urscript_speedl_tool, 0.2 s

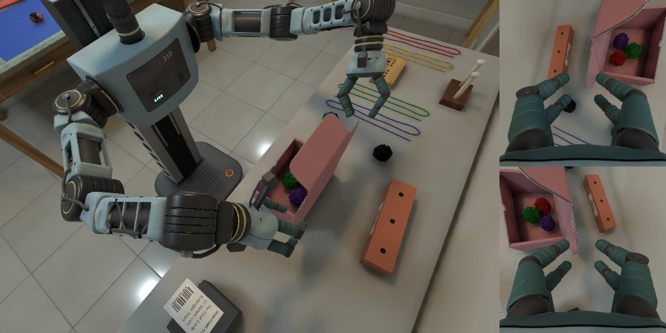R 36 472 146, 61 76 20, 61 -30 -73, 35, tips 19 -26 131, 19 26 131, -19 27 132, -19 -26 131. L 242 472 427, -1 76 -65, -88 29 36, 36, tips 19 26 131, 19 -26 131, -19 -26 131, -19 26 131. Base. Camera 688, -6 86 51, 100 7 0

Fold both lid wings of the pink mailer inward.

speedl(in_tool([0.002, -0.007, 0.022, 0.00, 0.00, 0.00]), a=5) # right
rq_move(174) # right
set_thumb([0.000, 0.000, 0.000]) # right
set_index([0.000, 0.000, 0.000]) # right
set_middle([0.000, 0.000, 0.000]) # right
set_ring([0.000, 0.000, 0.000]) # right
speedl(in_tool([0.000, 0.009, 0.021, 0.00, 0.00, 0.00]), a=5) # left
rq_move(173) # left
set_thumb([0.000, 0.000, 0.000]) # left
set_index([0.000, 0.000, 0.000]) # left
set_middle([0.000, 0.000, 0.000]) # left
set_ring([0.000, 0.000, 0.000]) # left
set_base([0.000, 0.000, 0.00])
